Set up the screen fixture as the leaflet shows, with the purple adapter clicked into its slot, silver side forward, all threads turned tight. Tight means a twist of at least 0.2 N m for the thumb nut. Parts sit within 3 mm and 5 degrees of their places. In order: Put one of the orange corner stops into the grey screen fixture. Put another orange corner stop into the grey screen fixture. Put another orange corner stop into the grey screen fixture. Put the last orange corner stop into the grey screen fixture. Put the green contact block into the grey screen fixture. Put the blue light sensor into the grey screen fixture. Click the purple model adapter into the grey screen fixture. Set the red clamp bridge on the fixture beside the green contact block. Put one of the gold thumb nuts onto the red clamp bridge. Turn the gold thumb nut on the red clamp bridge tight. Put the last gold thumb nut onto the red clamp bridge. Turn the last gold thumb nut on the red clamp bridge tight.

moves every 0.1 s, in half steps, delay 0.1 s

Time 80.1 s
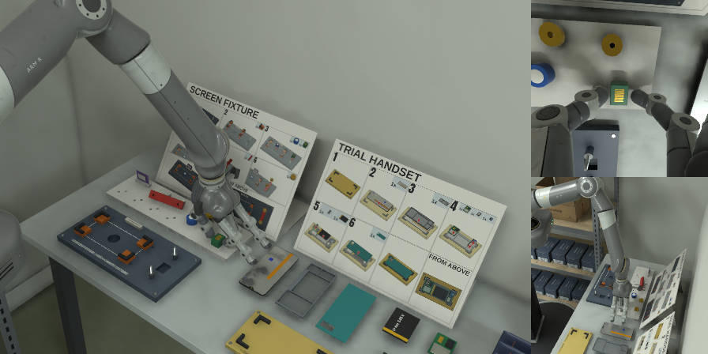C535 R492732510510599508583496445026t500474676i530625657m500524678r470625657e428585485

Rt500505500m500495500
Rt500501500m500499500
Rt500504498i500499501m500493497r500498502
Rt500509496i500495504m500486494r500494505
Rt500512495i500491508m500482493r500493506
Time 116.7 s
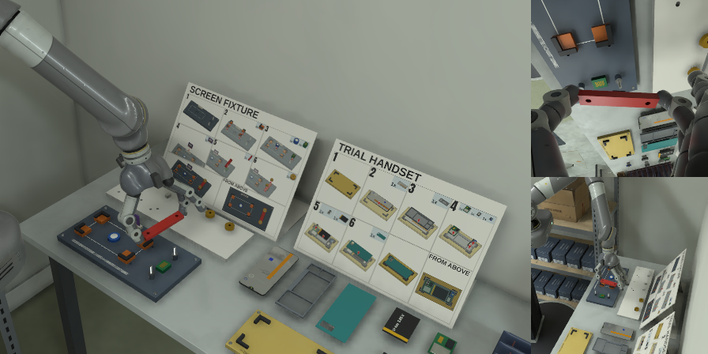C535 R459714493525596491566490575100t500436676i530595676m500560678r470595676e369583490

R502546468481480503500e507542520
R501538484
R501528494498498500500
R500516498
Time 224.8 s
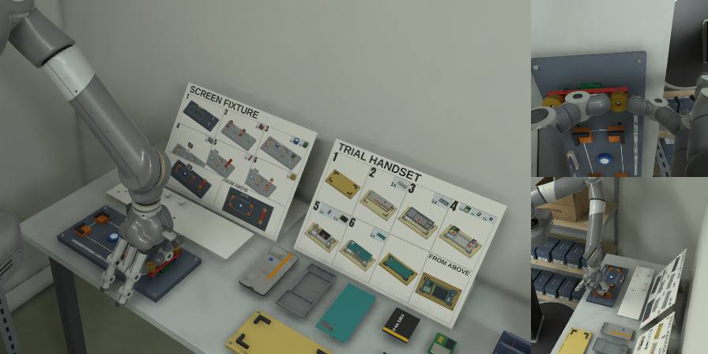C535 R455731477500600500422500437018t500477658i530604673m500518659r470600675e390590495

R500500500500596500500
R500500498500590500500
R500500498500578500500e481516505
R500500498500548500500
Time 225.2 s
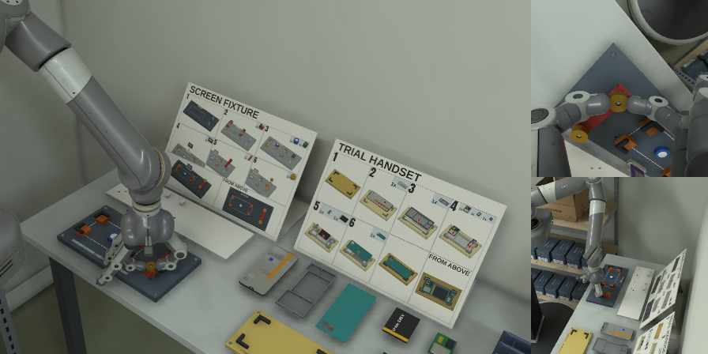C535 R456731477500600500400500500018t500477658i530605672m500518659r470599675e386594496

hold
hold
hold
R500498498500492500500t500506498i500501499m500490496
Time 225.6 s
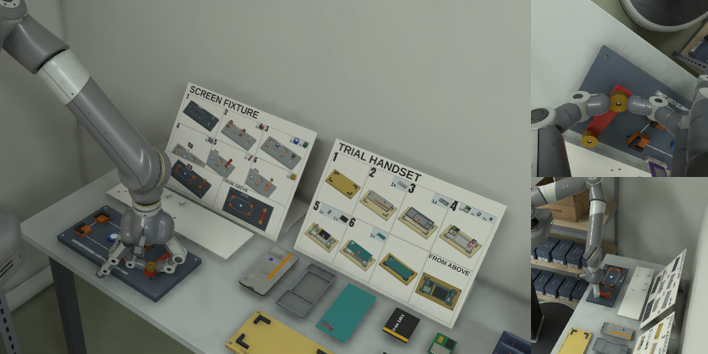C535 R456731477500600500400500507018t500477658i530605672m500518659r470599675e386594496

R500498498500482500500t500499500i500501500m500499500
R500500498500460500500t500498500i500501500m500501500
R500500498500438500500t500497499m500502499
R500500498500420500500t500497499m500503499
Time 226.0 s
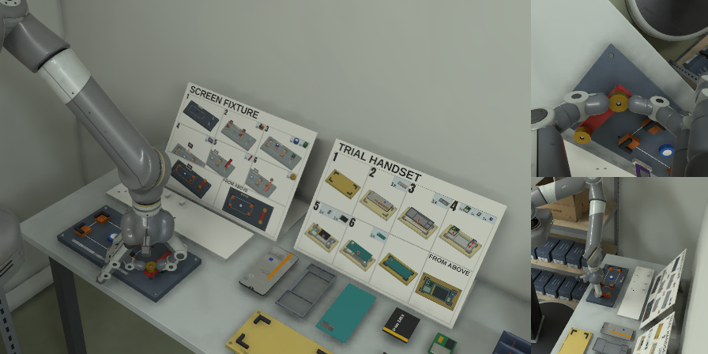C535 R456731477500600500402500478023t500475658i530606672m500521660r470599675e387593496

R500500498500408500500t500497500
R500500498500404500500t500497500m500502500
R500500500500406500500t500499500i500505496m500502500r500506497
R500500500500406500500i500512491r500514491e511488496
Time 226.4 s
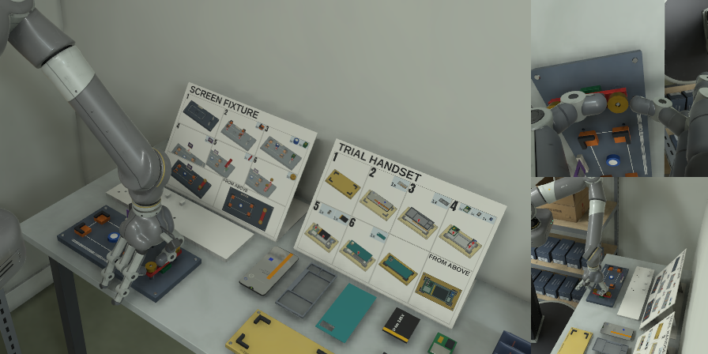C535 R456731477500600500441500419028t500472657i530605672m500523660r470601674e391589495

R502500500500404500500t500501500i500510493r500514491
R502500500500404500500i500517487r500513491
R500498500500406500500t500501501i500513490m500501501r500513490
R500498500500406500500i500508493e515486495
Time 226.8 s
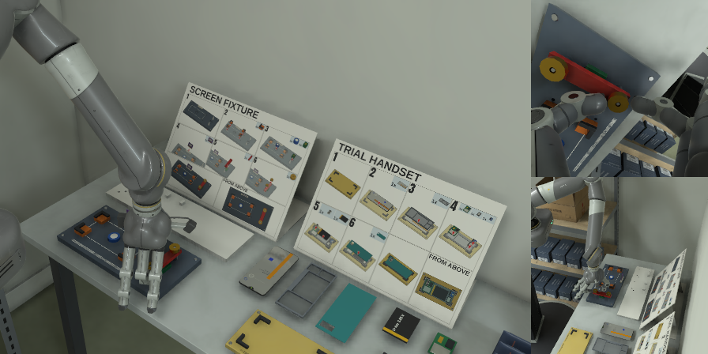C535 R456731477501600500510500401029t500473657i530617664m500524660r470618663e394586494

R500500500500406500500i500505496m500501500r500506495
R502500502500406500500i500505496r500503497
R502500500500406502500i500505496
R500500500500404502500i500505496r500501499
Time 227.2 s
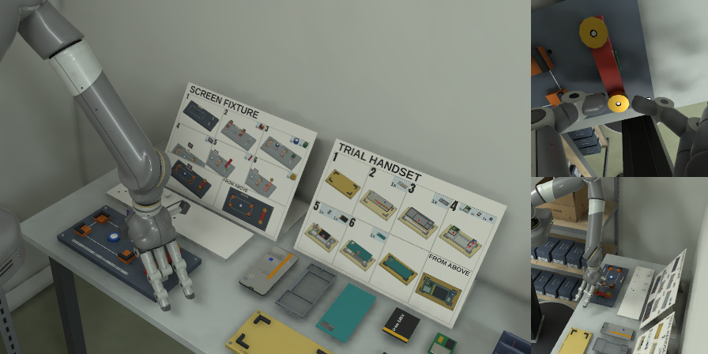C535 R456731477500600500574500433029t500473658i530621660m500525660r470622659e399583492

R500500500500404500500r500504497e516488493
R500500500500406500500
R500500500500406500500i500502498r500502498
R502498500500412500500
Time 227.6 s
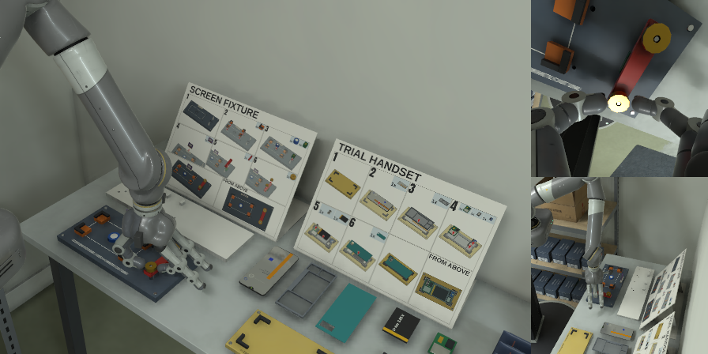C535 R456731477500600500600500500029t500473658i530623659m500525660r470625656e403580490

R500500500500422500500i500503497
R500500500500454500500
hold
R500500500500500500500
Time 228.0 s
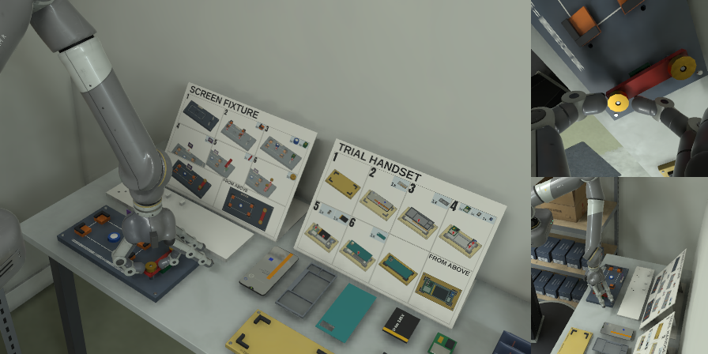C535 R456731477500600500593500536029t500473658i530622659m500525660r470625656e406577489

R500500500500500500500
hold
Rt500504499i500502498m500496500
R500500500500502500500t500505499m500495500
R500500500500506500500t500500499
R500500500500510500500t500499500i500503497m500495500
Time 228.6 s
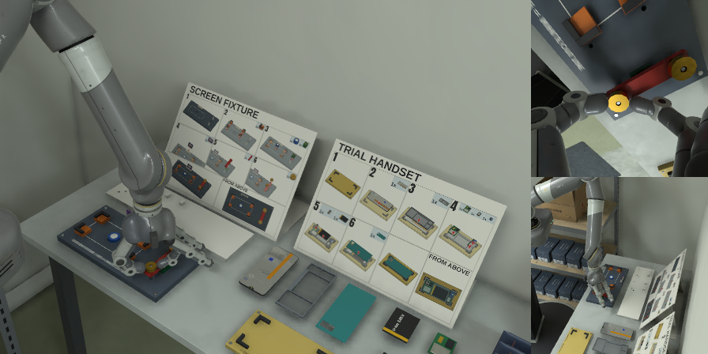C535 R456731477500600500594500535024t500475658i530621660m500521660r470625656e405578489

R500500500500514500500t500502499i500503497m500496498r500499501
R500500500500532500500t500509496i500500499m500488493r500494505e487508506
R500500500500554500500t500515493i500497503m500480488r500493506
R500500500500574500500t500515492i500494505m500479488r500493506
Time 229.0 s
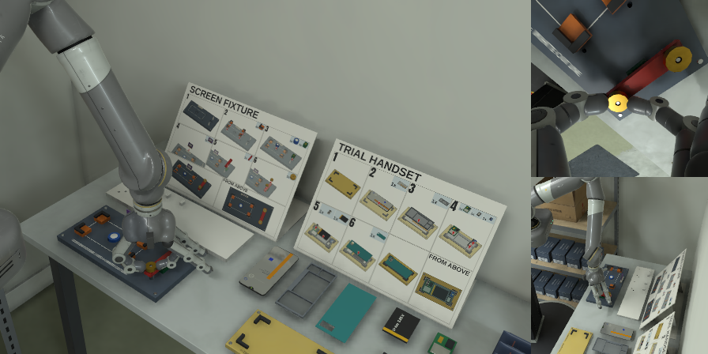C535 R456731477500600500599500510019t500476657i530618663m500518658r470621660e403579490

R500498500500590500500t500515493i500494505m500478488r500492506
R500498500500596500500i500493505m500478488r500492506
R500498500500596500500i500494504r500492506
R500498500500596500500t500515492i500496503r500492505e476518510
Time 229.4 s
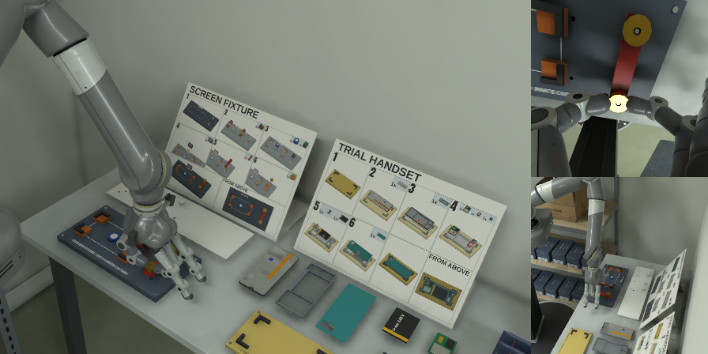C535 R456731477500600500582500442018t500477657i530610669m500518659r470612667e399582492

R500498500500596500500i500495503r500492505
R500498500500598500500i500496502r500493504
R498500498500596500500i500498501m500477487r500493504
R498500500500596500500i500497502
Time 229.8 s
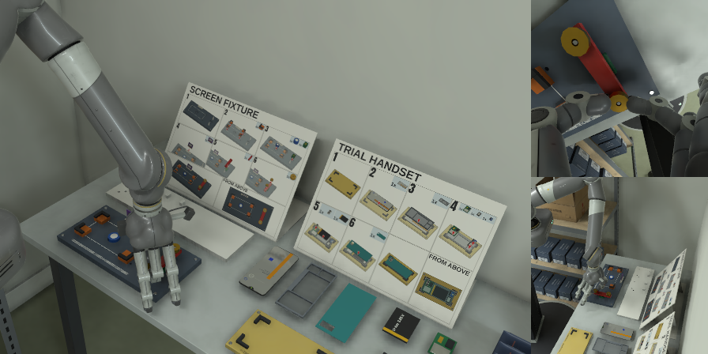C535 R456731477500600500530500405018t500478657i530605672m500518659r470603672e396585493

R498498500500596500500i500495502r500496502
R498498500500590500500i500497502
R498500500500578500500i500498501r500498501
R500500500498548500500i500497501r500498501
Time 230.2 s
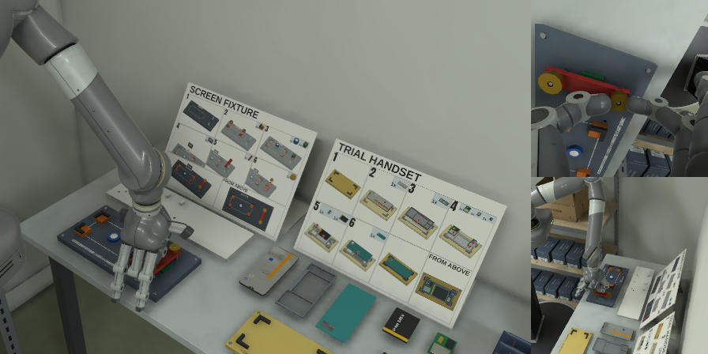C535 R456731477500600501456500410017t500478657i530602674m500518659r470599675e392588495

R500500500498518500500i500499500
Ri500498501
Rt500514493i500496501r500499500
R500500498500508500500e489512504
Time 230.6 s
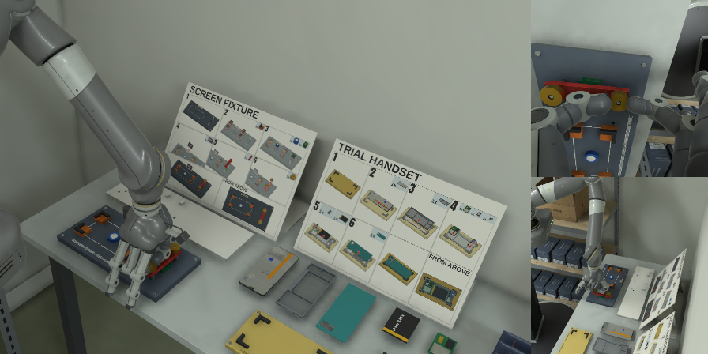C535 R456731477500600500449500414017t500478657i530598675m500518659r470597676e391589495

R500500500500542500500i500497501r500499500e476524508
R498502500500576500500i500499501r500498501
R498502500500564500500
hold
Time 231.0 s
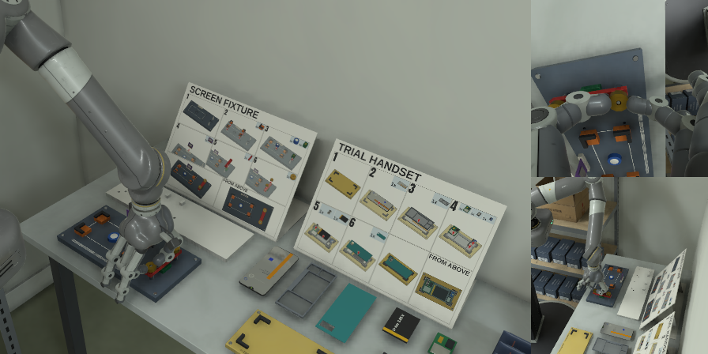C535 R456731477500600500421500439018t500478657i530595676m500519659r470595676e387592496

R500502500500506500500
hold
R498502498500504500500
R498502500500536500500e481522505
R498502500500576502500
